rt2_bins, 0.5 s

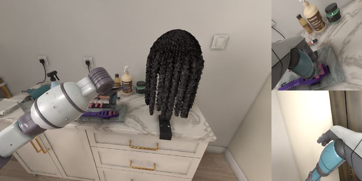R 437 -559 554, 80 -12 -58, 17 -89 42, 119, tips 21 -14 152, 30 130 154, 6 130 155. L 794 191 75, 1 1 -100, -98 -19 -1, 0, tips 22 -45 153, 24 -71 155, 8 -55 93. Base. Head 6 29. Camera 262 9 483, 87 9 -48, 10 -100 0

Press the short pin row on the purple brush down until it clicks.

0 128 128 128 128 128 128 0 128 128 128 128 128 128 128 128 128 128 128 117 128 128 129 255 128 128 128 128 128 128 128 128 128 128 128 128 128 128
